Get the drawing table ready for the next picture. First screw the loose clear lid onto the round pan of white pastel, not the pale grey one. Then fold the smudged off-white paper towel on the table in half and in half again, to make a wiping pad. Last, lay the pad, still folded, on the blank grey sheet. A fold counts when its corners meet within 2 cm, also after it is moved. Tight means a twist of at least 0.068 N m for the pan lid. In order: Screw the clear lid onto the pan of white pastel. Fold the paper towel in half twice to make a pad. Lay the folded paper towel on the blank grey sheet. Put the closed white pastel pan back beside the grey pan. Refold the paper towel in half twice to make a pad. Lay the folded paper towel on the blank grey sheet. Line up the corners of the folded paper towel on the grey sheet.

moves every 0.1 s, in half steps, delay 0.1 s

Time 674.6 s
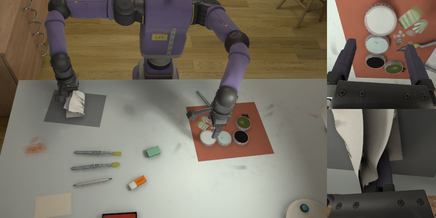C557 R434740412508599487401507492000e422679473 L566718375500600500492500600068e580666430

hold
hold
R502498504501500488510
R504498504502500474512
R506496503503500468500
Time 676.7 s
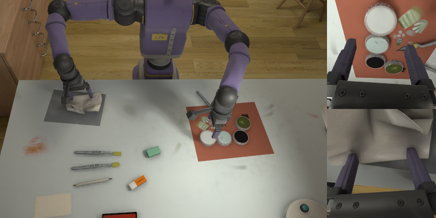C557 R442738414514599495401514491068e422680470 L566718375500600500492500600068e580666430

R504506504500500518500
R502504502499500510500
hold
hold
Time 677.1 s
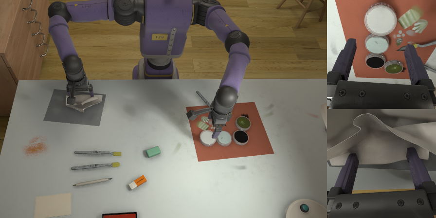C557 R443739414504600495400504491068e422680469 L566718375500600500492500600068e580666430

hold
hold
hold
R502494502
R502488504498500502500
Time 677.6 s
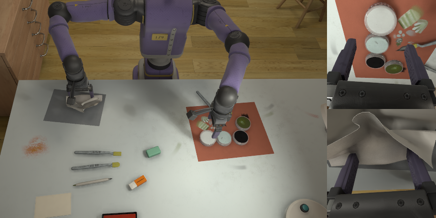C557 R443739414504600495400504491068e422680469 L566718375500600500492500600068e580666430

R501476506496500504500
R501466506496500504500
R499460506
R497454506498502502500
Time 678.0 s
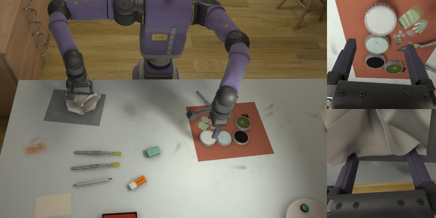C557 R442732415502600493400501491068e422679471 L566718375500600500492500600068e580666430

R492450503
R488450499498506500500
R482460494500520498500
R476472494504534494500
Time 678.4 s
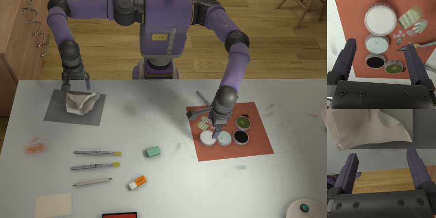C557 R439722415502600492400502499068e422678473 L566718375500600500492500600068e580666430

R473484492507548493500
R471494491507558491500
R473500492507562491500
R471500491509564493500
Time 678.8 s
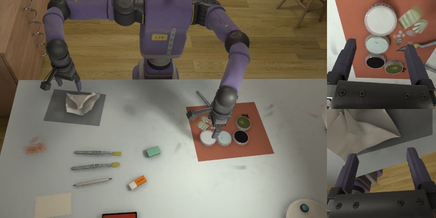C557 R433721412507600496409508540068e422678470 L566718375500600500492500600068e580666430

R471498489511564493500
R471498489511564493500
R473498492511560493500
R476498494510554495500
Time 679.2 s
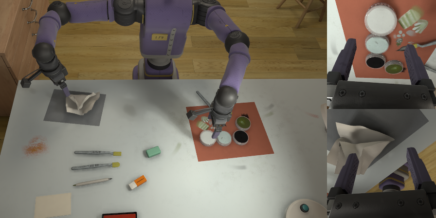C557 R426720409512599500439507579068e423679466 L566718375500600500492500600068e580666430

R482498496506540497500
R490498499504526498500
R496498500
hold
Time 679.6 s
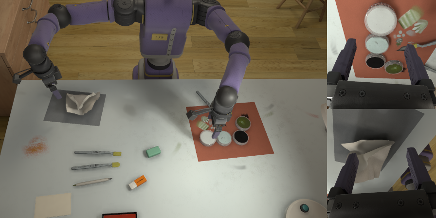C557 R423720408514599501458505591068e423680464 L566718375500600500492500600068e580666430

hold
hold
R508500505496490502495
R513500507490480503482
R521500512479464506500
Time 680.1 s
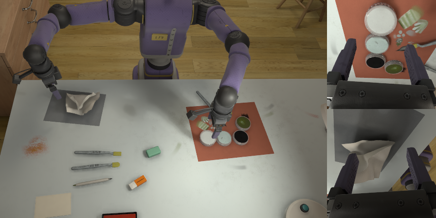C557 R424721408513599500453507588068e423679466 L566718375500600500492500600068e580666430

R527500514473448510475
R531498517471440512500
R533500515469436515485
R533500515468436519500
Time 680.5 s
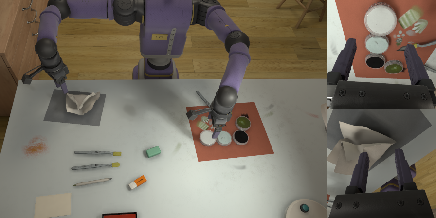C557 R429721411508598484422517560029e421676477 L566718375500600500492500600068e580666430

R533500515470438522488
R533506513474442522500
R533516509476450522490
R532530501478460518500
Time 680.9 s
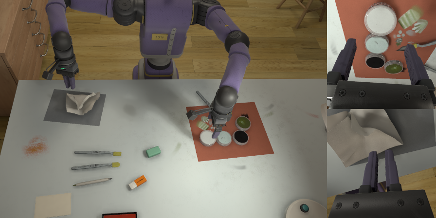C557 R436723414503594465402509516003e422672486 L566718375500600500492500600068e580666430

R533540495483470513500e499510492
R527542490485480507500e498516482
R521540488490486505500
R515532485
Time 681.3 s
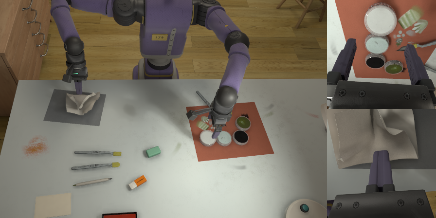C557 R442731411504589454400501494000e422674484 L566718375500600500492500600068e580666430

R507524485498498500500
R503516488
R503510494
R500504498
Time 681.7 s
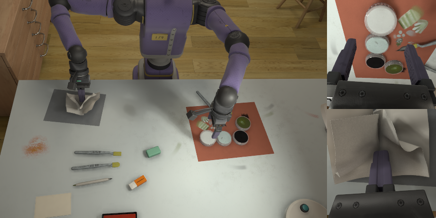C557 R444737408504588453400501492000e421676479 L566718375500600500492500600068e580666430

hold
hold
hold
R502498496502500502500
R505498488504500502500
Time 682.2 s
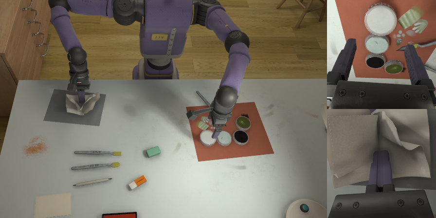C557 R444737408504588454400500492000e421677478 L566718375500600500492500600068e580666430

R506500482506500501500
R504502478510500501500
R504504480512500501500
R503504486512500501500
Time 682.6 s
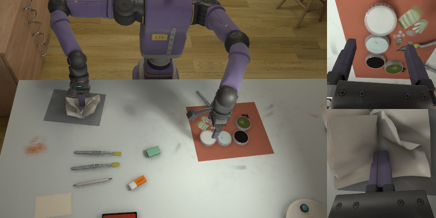C557 R444738403503591459400500492000e422680472 L566718375500600500492500600068e580666430

R503504494510500501500
R502502498508500501510
R502500500
hold
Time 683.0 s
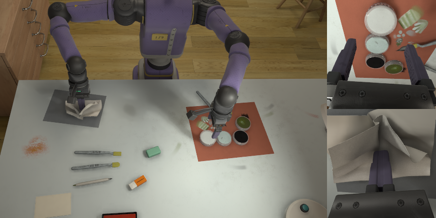C557 R445739401503594466400501492000e422681468 L566718375500600500492500600068e580666430

hold
R502500502500500500510
R502500502502500500500
R502500502506500503511
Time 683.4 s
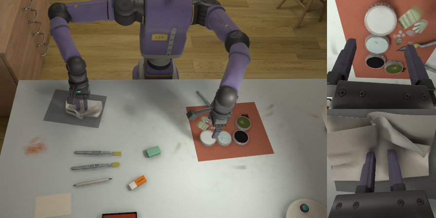C557 R445739401503594467400501492020e422681468 L566718375500600500492500600068e580666430

R502500502506500503500
R502500502506500501510
R502500502506500501500
R502500502506500501510
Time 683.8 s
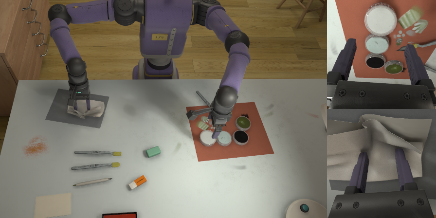C557 R445739401503596471400500492040e423682466 L566718375500600500492500600068e580666430

R502500502508500501500
R502500502508500501510
R502500502506500501500
R502500502506500501500
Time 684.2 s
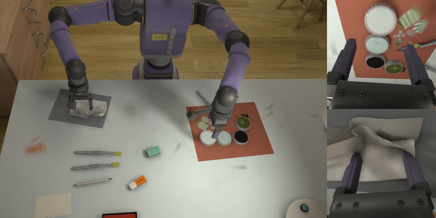C557 R445739401502597477400500492060e423682464 L566718375500600500492500600068e580666430

hold
hold
R500498504500498502500
R496498504500494502500
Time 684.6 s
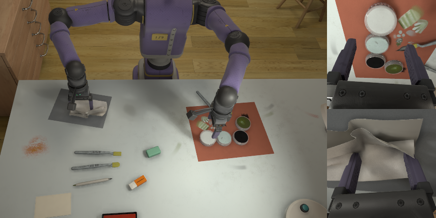C557 R445739401502598479400500491060e423683463 L566718375500600500492500600068e580666430

R492500505498490500500
R489500507498486500500
R487500509500486500500
R487500507500486500500
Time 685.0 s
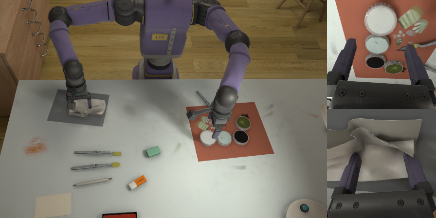C557 R443739402504598478401500483060e423682465 L566718375500600500492500600068e580666430

R490498505500490500500
R494498505500494500500
R497492506500496502500
R501484506
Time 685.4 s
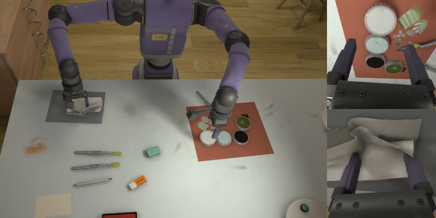C557 R440739403506598479403500476060e423681467 L566718375500600500492500600068e580666430

R501470508
R501458512
R499454514500506498500
R495458514503514494504
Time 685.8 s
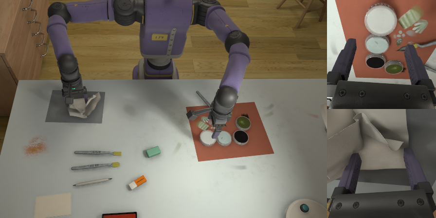C557 R440732405505598479403500477060e422679469 L566718375500600500492500600068e580666430

R487470513507530491500
R479480512511546487500
R475486512513556483500
R473488512516562481500
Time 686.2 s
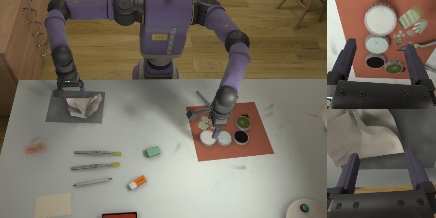C557 R436726407508598483401509504064e422678471 L566718375500600500492500600068e580666430

R471490514517566483500
R471492514517566485504
R473492514519566488500
R473490514521566488500
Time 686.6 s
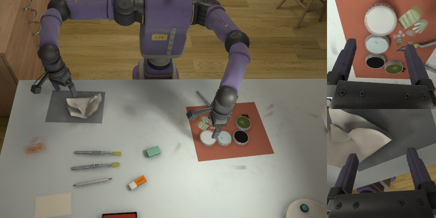C557 R430724409514598490414518548068e422678471 L566718375500600500492500600068e580666430

R471490512521564488500
R471492512521564490500
R473492512521562492500
R477492512521556494500
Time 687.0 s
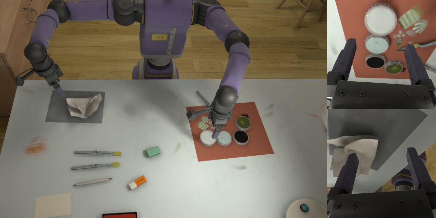C557 R422723412521598498456512589068e422679468 L566718375500600500492500600068e580666430

R483492511516542497500
R491494507510526499500
R497496506506512499500
R500498504
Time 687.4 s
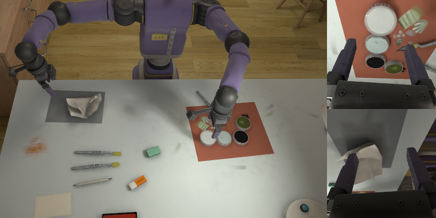C557 R419721413524597502483502599068e423679467 L566718375500600500492500600068e580666430

hold
hold
R508498501494492503497
R516496499490480505500
